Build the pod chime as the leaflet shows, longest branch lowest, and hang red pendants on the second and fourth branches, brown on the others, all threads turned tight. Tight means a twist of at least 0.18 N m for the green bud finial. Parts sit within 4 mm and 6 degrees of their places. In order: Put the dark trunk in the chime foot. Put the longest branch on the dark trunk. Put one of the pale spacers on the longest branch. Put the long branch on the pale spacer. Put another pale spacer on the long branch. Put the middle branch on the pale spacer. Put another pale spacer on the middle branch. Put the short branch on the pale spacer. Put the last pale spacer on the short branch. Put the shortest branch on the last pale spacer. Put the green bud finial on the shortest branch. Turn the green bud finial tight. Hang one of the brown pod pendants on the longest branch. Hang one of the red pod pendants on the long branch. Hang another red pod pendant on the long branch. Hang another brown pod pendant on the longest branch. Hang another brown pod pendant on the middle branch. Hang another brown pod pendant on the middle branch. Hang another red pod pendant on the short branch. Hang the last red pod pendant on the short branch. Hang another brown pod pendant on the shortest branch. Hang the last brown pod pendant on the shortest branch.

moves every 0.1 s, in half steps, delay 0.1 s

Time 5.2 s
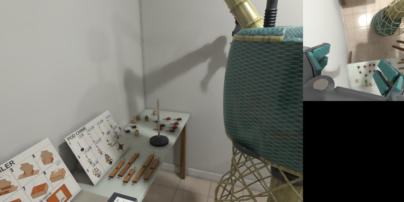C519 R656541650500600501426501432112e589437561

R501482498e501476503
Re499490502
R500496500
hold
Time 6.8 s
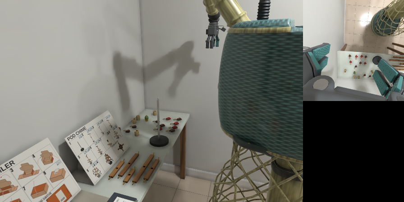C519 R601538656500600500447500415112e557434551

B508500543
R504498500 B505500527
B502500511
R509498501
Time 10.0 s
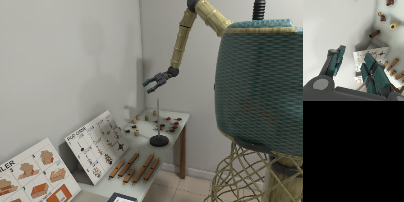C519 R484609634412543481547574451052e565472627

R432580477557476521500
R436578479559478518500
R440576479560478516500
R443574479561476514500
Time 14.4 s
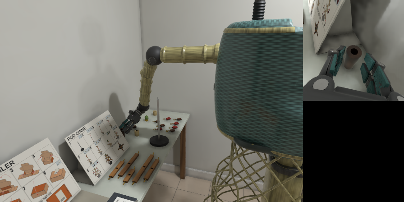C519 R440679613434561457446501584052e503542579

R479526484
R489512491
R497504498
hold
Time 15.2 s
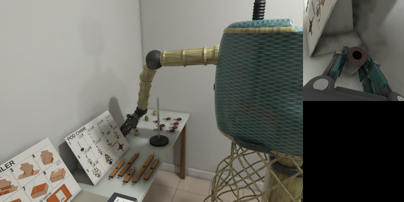C519 R437683611434561457446501584037e503546578

hold
hold
R501474498e498474499
R500450500500502500500e498448496
R504444505496512500500
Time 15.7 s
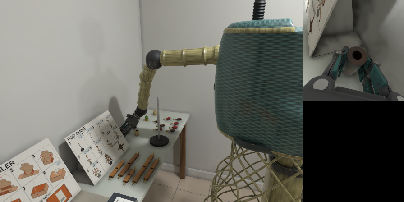C519 R437680611433561457446500584036e503541578

R513454510489522498500
R523454520479536500500
R528448528472546500500
R531444527468550500500
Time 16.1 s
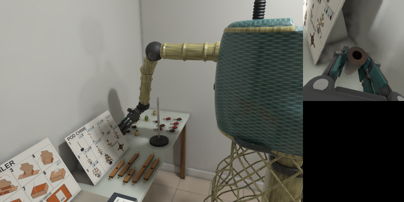C519 R441669614426558466465510593036e505528582

R531442527465552501500
R530444524461552503500e534438550
R530446524460550505500e540440555
R529446526459548507500
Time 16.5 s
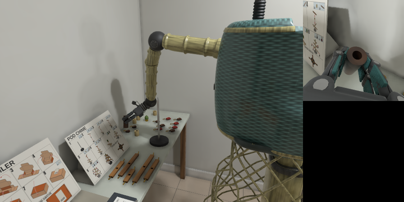C519 R447657620415550483502536593036e511515591

R527444525458546508500
R527446520457544510500
R528448519455544511500
R527450518455544511500e557458561
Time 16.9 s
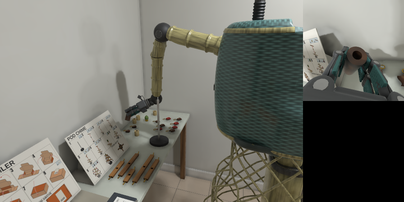C519 R453646625409541499528563572036e521504603

R525450517455542513500
R525450517455540513500
R524450514454540515500
R522452510454540515500e564468553
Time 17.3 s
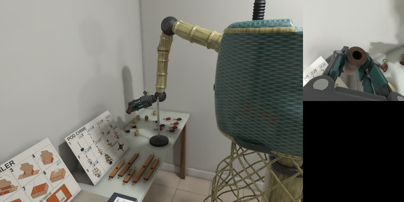C519 R459635629408535516538585535036e534496615

R523454509454540515500e565474551
R522456506454542515500e564476549
R521456503454542515500
R519458499454542515500
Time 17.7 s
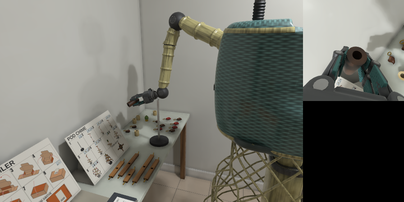C519 R464626631411533532532594492036e547490625

R516460496454542515500
R516462493457544514500
R515466490458544513500e541488521
R512468484459546511500e532490516
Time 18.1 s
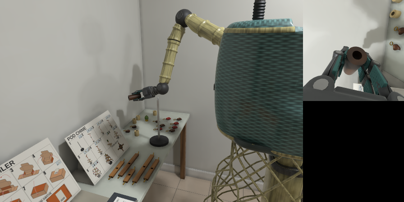C519 R468617630421537548513588453036e557487630

R512472479460548509500e521488508
R511474474461550508500e508486498
R509478468463550504500e501486491
R508482466464552502500e494488490
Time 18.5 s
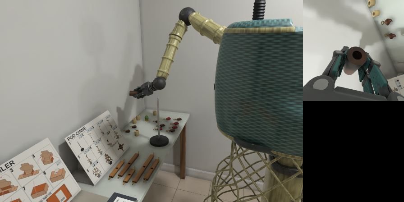C519 R470612625438549561485569430036e560484631

R508484463463552500500e493490489
R508488458463552500500e493494492
R509490457463552497500e494498494
R510492455463552497500e499504502
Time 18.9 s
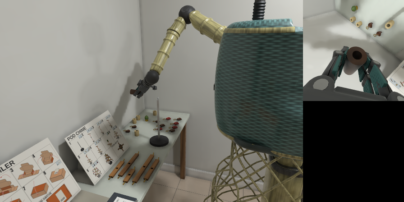C519 R473609617462566565456549425036e559482629

R510492455460550498500
R513494457458550501500
R517494459457548503500
R519494463457546503500
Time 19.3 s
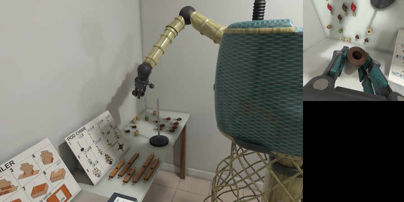C519 R475607607485584552429527435036e562485633

R521492464456546505500
R523490467454546508500
R523490472453544510500
R526490476453542510500
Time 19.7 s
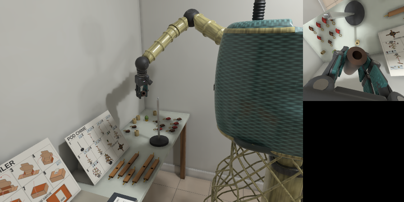C519 R480605599494597525410505457036e574490641

R528488479453542510500
R527488481453542510500
R528486484450542510500
R530486485450540510500
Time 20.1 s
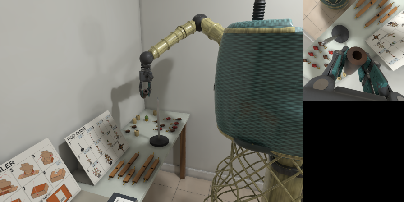C519 R486602594489599493401489489036e592499652

R529484489451538509500
R527486493457532507500
R525488493461528508500
R519490495467524504500
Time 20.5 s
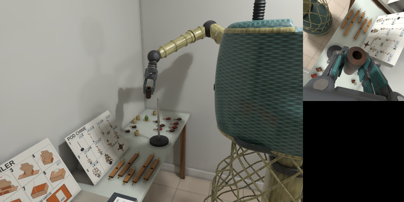C519 R492599592478591465403484520036e612510658

R518490497471518502500
R514492496476514502500
R511494497479514504500
R511494497482512503500
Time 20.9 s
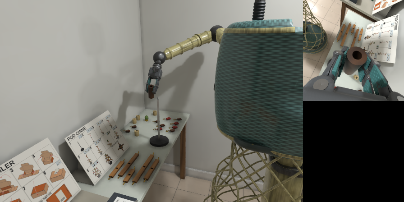C519 R495597591470582451407487536036e622517660

R511492497483510502500
R510494499486508501500
R508494498486506501500
R506494497487506502500
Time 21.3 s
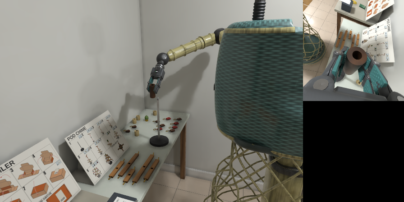C519 R498596591465575444410491544036e628522661

R505494499488506500500
R507496500488506500500
R505496499490506501500
R506496497490506501500
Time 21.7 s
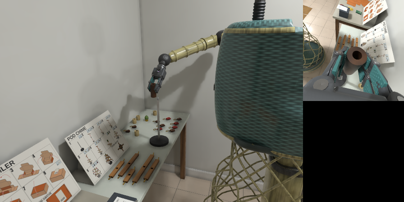C519 R499595591462569439413495548036e633524661

R506494497490504501500
R505494499491504499500
R505496499491504499500
R504496498491504499500
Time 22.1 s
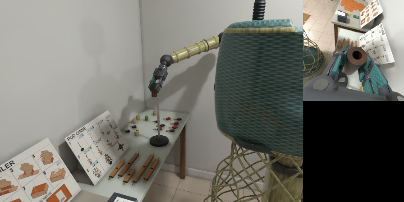C519 R500594591459565436414498552036e636527661

R504496498493504500500
R504498498495502501500
hold
hold
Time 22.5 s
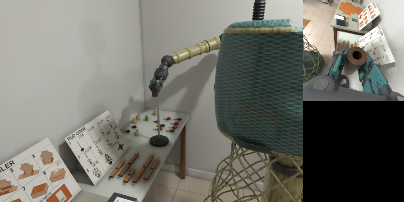C519 R501593591458561433416500553036e638528661

hold
hold
hold
R499498497
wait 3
R516504521
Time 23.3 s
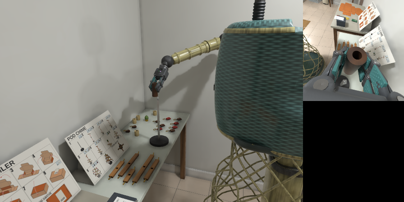C519 R501593591458561433415500553036e637528661

R528512539
R527522537501500498500
R516530521
R503534506
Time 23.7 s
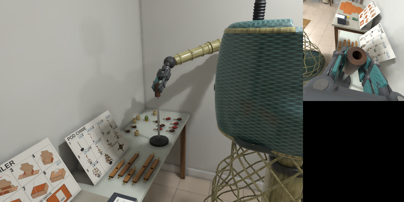C519 R506598598458562433415500553036e643531660

R498534499
R498542496
R499556497
R500578500
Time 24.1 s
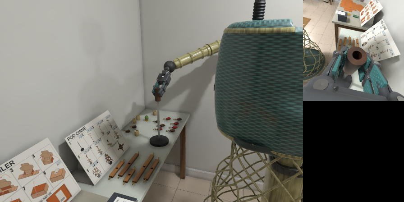C519 R506607597458562434415500553036e641533661

R500600500
R500610500
R499612497
R501612498
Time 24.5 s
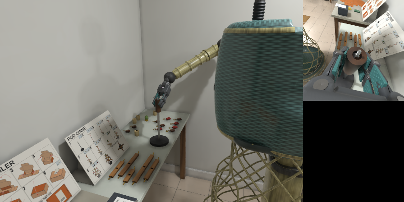C519 R506630598459562433415501553036e633539662

R500612500
R500612500
R498610499
R501610498502502501500
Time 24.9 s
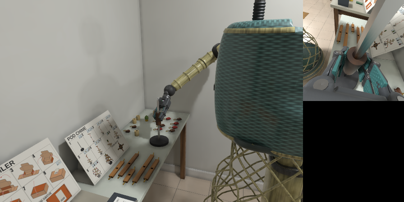C519 R506655598459562433415501553036e625549662

R500606500
R501588498e480562491
R500566500e492554491
R500544500e495538493
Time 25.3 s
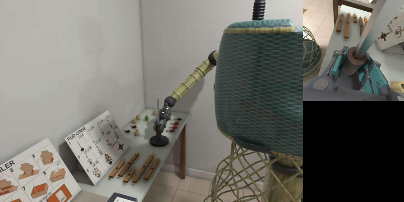C519 R506674598458562434415500553036e620562660

R501526498e500524496
R501512498
R500502500500500500515
hold
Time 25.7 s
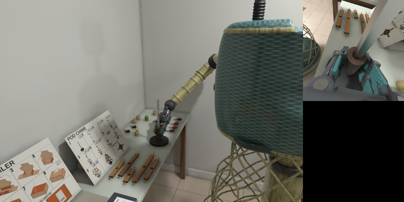C519 R506678598458562434415500553041e620566659

hold
hold
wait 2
R516492525
R532486549
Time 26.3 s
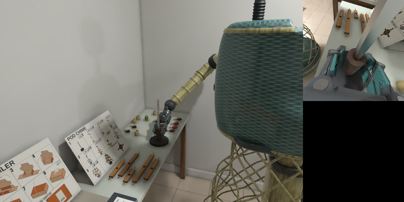C519 R506677598458562434415500553052e622565659

R539484553501500498500
R538490538502500492500
R547502511509498480500
R558514483516498468500
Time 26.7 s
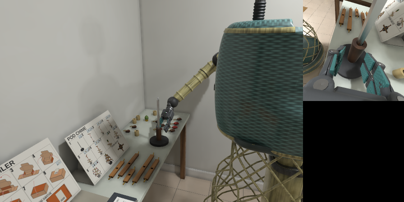C519 R515675608461565435416503554052e629560660

R559516451521496464500
R551514428523494465500
R532510408524492470484
R507504391524490479500
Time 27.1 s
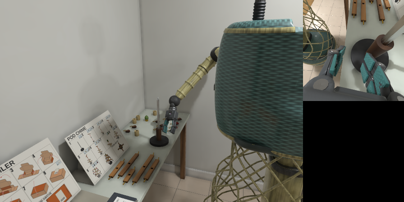C519 R526679597480581445416515553051e616549661

R481498381522488490500e344450482
R461494383520486498500e336460468
R447492388520486502500e334468455
R433492392520488505500
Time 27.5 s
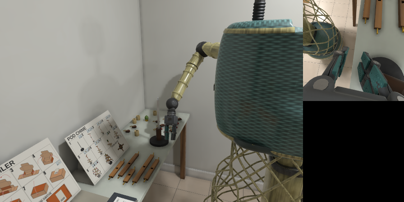C519 R521678573489590457413512547036e583540655

R425492394519490507500
R417490399521492508500
R416494405524492507500
R415496412526494508500e391530428
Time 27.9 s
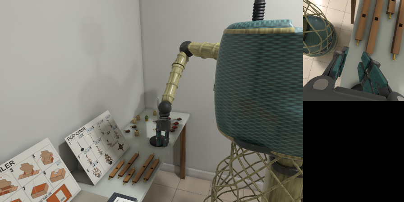C519 R505677551488595471409501542036e554541641

R421498424525496505500e407526433
R440500444520496502500
R460500465512498503500
R482500483
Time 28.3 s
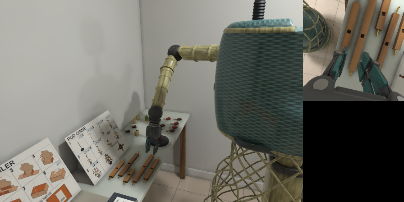C519 R490677536486598486408492538036e537544628

hold
R501500503500500500500
hold
hold
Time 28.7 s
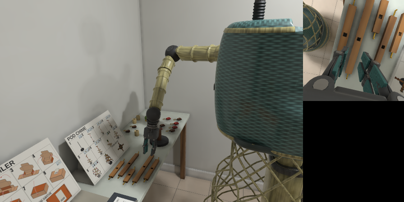C519 R488677535485598487408491538036e536544627

hold
hold
R501500503
R501500503
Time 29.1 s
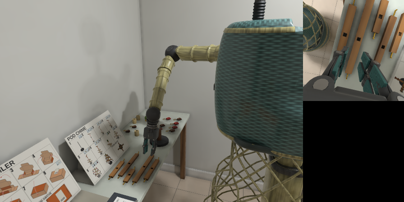C519 R488677535485598487408491538036e536544627

hold
hold
R502522517
R503544534
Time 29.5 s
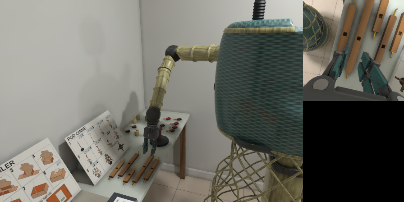C519 R488677536485598487408491538036e537545628

R505556535
R500554528
R499546513
R497534505
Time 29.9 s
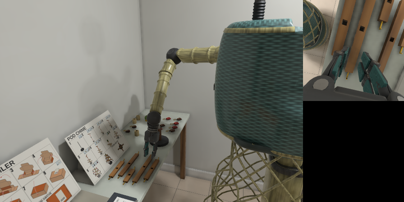C519 R489689543486598487408491538036e538551628

R499518502
R500506500
hold
R501500498500500500464
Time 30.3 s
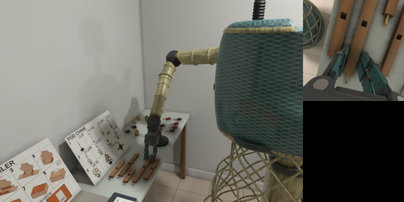C519 R489692543485598487408491538036e538553628

hold
hold
hold
hold
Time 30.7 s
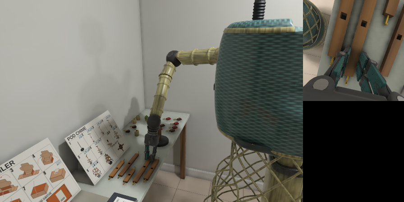C519 R489692543485598487408491538025e538553628

R498500499
hold
hold
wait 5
R504476498e508488509
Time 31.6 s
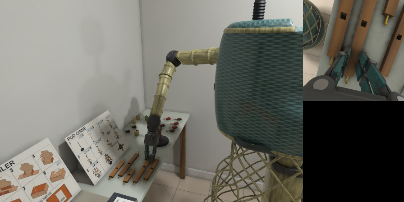C519 R489692543486598487408491538025e538553628

R506450497e511470513
R505440507e513454517
R502442524501500498500e519450520
R499432546504500498500
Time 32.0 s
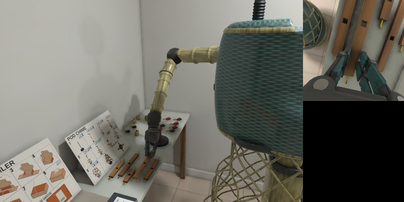C519 R490683544485598488408491538025e541545631

R495416561504498498500
R494406570505498496500
R494404575506498497500
R493404579506496497500e556416528
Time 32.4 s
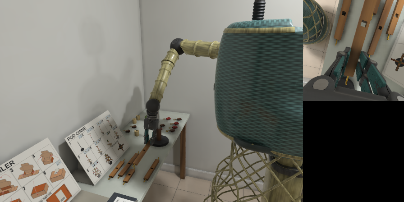C519 R489665558487599491407491536025e549526637

R492406581505496496500e564426530
R492406581505498496500e564428525
R492406581505498499500e570438527
R494406582505498499500
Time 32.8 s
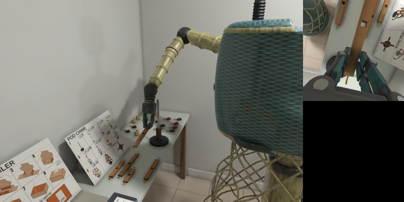C519 R487644575489599494406492534025e564511644

R499406582505498499500
R505408584503498499500
R514410584
R528414583497500501500
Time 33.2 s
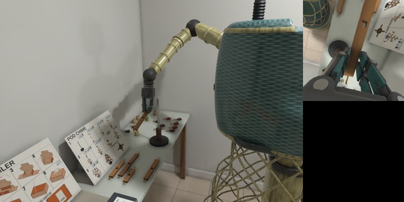C519 R488624592489599496406491532025e582501649

R543418578494502503500
R559428566491504504500
R567438555490506501500
R556454539491504499500
